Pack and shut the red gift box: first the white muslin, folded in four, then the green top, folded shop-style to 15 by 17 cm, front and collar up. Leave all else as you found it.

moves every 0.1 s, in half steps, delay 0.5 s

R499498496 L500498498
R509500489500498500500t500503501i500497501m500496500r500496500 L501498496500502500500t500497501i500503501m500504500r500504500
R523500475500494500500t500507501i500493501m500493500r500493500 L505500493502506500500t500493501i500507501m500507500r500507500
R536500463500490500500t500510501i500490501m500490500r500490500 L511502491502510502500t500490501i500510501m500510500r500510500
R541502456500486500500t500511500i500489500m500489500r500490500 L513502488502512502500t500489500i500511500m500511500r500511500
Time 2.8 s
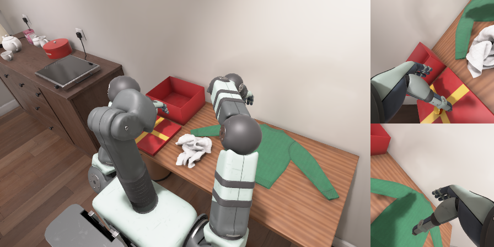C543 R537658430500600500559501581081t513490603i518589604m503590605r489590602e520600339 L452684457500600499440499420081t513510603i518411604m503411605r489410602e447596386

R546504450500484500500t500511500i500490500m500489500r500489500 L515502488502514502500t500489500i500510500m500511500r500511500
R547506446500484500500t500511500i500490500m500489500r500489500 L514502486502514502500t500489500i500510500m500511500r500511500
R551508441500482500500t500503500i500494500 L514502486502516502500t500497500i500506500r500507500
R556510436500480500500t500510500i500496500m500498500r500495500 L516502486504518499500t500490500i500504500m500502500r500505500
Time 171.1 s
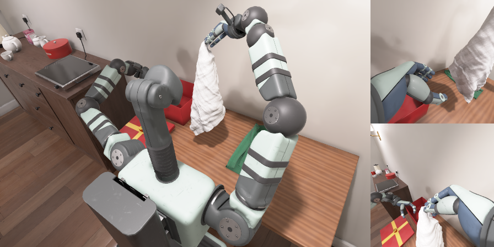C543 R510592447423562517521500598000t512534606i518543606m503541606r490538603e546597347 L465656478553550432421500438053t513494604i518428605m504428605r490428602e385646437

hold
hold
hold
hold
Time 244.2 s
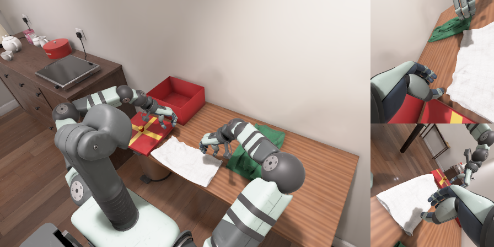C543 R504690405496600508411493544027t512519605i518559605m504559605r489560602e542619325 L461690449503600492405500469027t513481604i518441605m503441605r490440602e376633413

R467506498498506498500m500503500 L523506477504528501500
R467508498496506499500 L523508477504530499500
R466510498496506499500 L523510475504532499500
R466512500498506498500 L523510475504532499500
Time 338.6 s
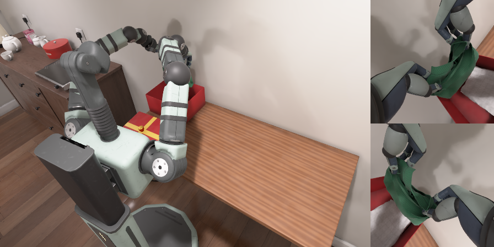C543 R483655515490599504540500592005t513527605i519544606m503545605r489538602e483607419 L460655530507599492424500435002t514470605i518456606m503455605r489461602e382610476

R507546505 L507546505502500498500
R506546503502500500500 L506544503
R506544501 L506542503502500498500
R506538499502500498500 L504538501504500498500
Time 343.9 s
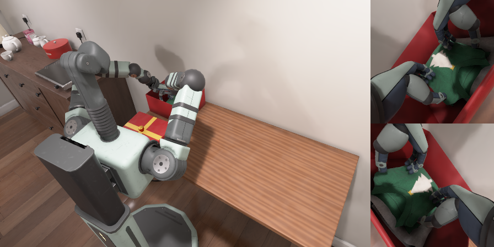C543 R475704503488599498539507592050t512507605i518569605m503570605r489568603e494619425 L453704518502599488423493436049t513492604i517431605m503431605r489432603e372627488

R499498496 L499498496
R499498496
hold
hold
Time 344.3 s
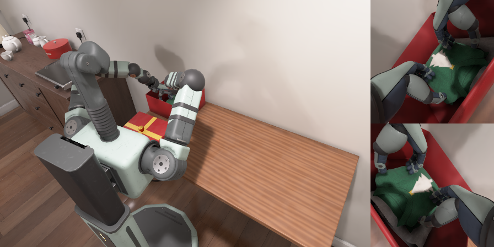C543 R475704503487599497540508591049t512508605i518570605m503570605r489570602e494619425 L453704518502599488423493436049t513491604i517430605m503430605r490430603e372627488

hold
R499488494 L499486494
R497476492 L497474492
R495464491 L495464489
R495458489502500500500 L495460489
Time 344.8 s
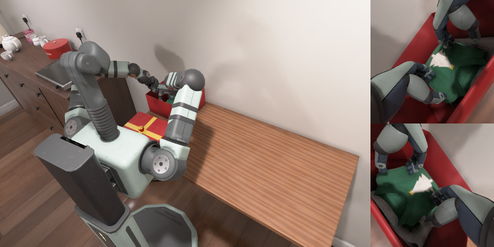C543 R475704503487599497540507591049t512509605i518570605m503570605r489570602e494618425 L452704518502599488423493436048t513491604i517430605m503430605r490430603e371627487

R495454489 L495454489
R495450489502500500500 L493450489
R492446487 L492446487502500500500e486484488
R492444487502500498500 L492444487502500498500
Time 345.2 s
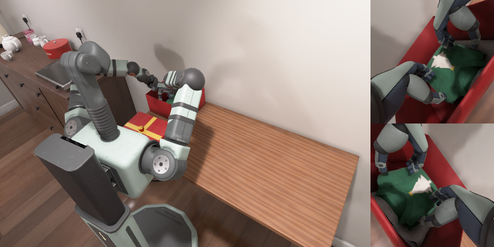C543 R474701502487599498540507591049t512509605i518570605m503570605r489570602e494617424 L452701517502599488423493436048t513491604i517430605m503430605r490430603e371625487

R494444487 L490444487502500498500
R496444484504500499500 L489444489502500498500
R499448480504500499500 L487448492502500498500
R503450479504500498500 L483450496504498498500
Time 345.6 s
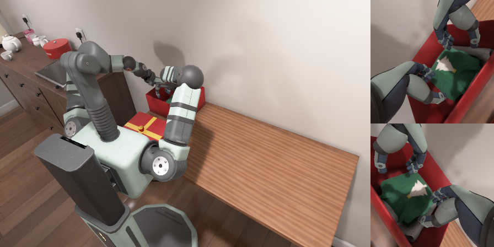C543 R473690500488599499540506591049t512509605i518570605m503570605r489570602e493611419 L450691515502599488423494436048t513491604i517430605m503430605r490430603e368621484

R505456479504500498500 L482454498504498498500
R508460481 L482460500502500498500
R510468483502500500500 L484468502502500498500
R508476485502500500500 L486474502502500498500
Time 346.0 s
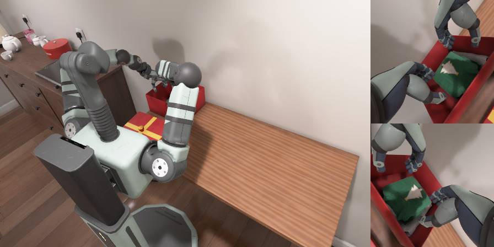C543 R472678497489599501540504592049t512509605i518570605m503570605r489570602e491605413 L448679513504599489423496436048t513491604i517430605m503430605r490430603e364617480

R505484489 L492484499
hold
hold
hold
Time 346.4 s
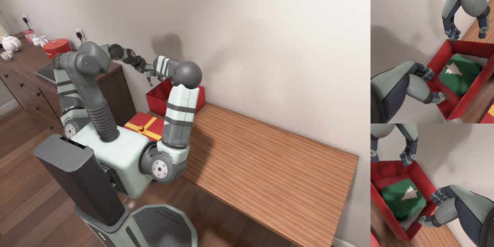C543 R473670494490599503540501592049t512509605i518570605m503570605r489570602e492601407 L445670513506599491424499436048t513491604i517430605m503430605r490430603e359614477

hold
R506498487 L504498498500498500500t500502500i500498500m500498500r500499500
R513498478 L504498499502494500500t500505500i500495500m500495500r500495500
R517498472502498498500 L506498501502492500500t500508500i500492500m500492500r500492500
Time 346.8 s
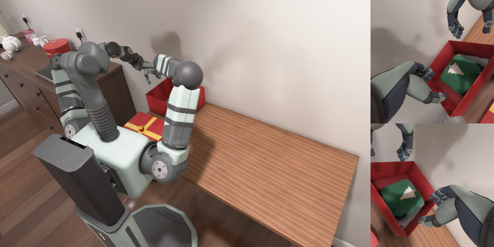C543 R474666492490599504540500592049t512509605i518570605m503570605r489570602e492599404 L443667514507599492424500436048t513491604i517430605m503430605r490430603e357613475

R518498469 L506498501500492502500t500510500i500490500m500490500r500489499
R520498467500498498500 L506500503500490502500t500511500i500490500m500489500r500489499
R520496467498496498500e527500476 L506500503502490500500t500512499i500489499m500489500r500491500
R522496465 L506498503502490500500i500492499m500491500r500492500
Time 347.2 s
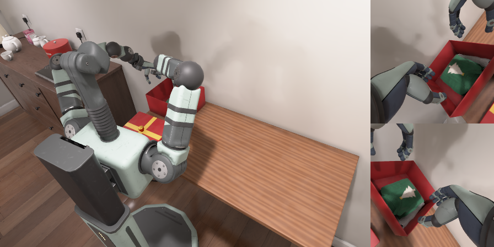C543 R474666491490599504540500592049t512509605i518570605m503570605r489570602e493599403 L443667514507599492424500435050t513492604i517429605m503429605r490429603e357613475

R523498463500496500500 L507498505500488500500
R523498461500496498500 L507498505500488500500r500497500
R525498459500496498500 L509498505502486502500
R523500459500496498500 L509498505502484502500
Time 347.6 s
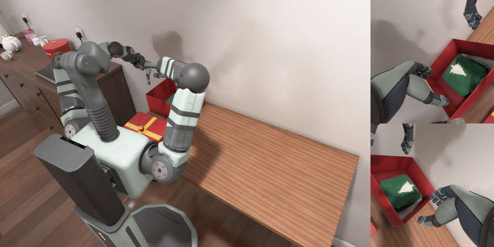C543 R479666484492600504539499592049t512509605i518570605m503570605r489570602e497598398 L444667515507600493429500429074t513504605i517417605m503417606r490417602e360612475

R523500459498496498500 L509498505500482500500
R525500459498496498500 L511500507498476502500
R525500459 L511500507496472502500
R525500459500496498500e534518465 L513502506496472502500
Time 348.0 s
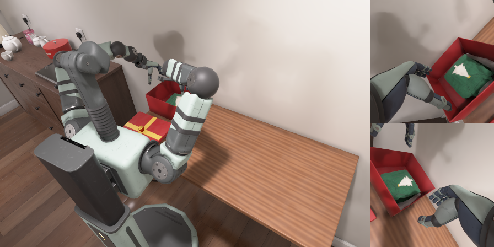C543 R484666477493600503536499593049t512509605i518570605m503570605r489570602e503598390 L446667517507600494436500423081t513510603i518411604m503410606r490410602e362611475

R525500459e542526468 L513502506498470502500
R525502459500496498500e543530470 L515502506498468502500
R525502457498496498500e542532468 L517504508496468502500
R525502457498496498500e538534469 L515506508497468504500
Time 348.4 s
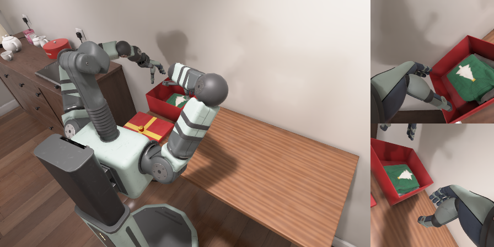C543 R489666468494600503533500594049t512509605i518570605m503570605r489570602e508599382 L448667519506600495449499414081t513510603i518411604m503410606r490410602e369609474

R525502459500496498500e538538469 L515506508497468504500
R523502459499496496500e535538471 L515506506496468502500
R523502459499496496500e531538472 L515508506496466502500e566506483
R521502461498496498500e524534469 L513510506496466502500e570504477
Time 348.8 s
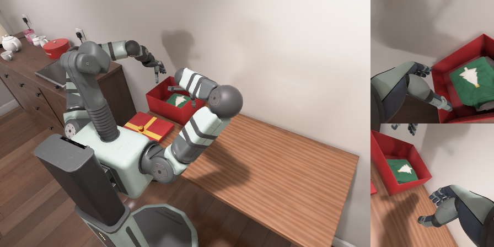C543 R495666459495600502530499595049t512509605i518570605m503570605r489570602e516603374 L451667521506600494470496405081t513510603i518411604m503410606r490410602e379607473

R521502463498494498500 L513510506496466502500e569510475
R520502465 L511510507496468502500e570516477
R518502467500496498500 L509510505499468504500e568522477
R517502472500496498500 L507512505499468504500e566526479
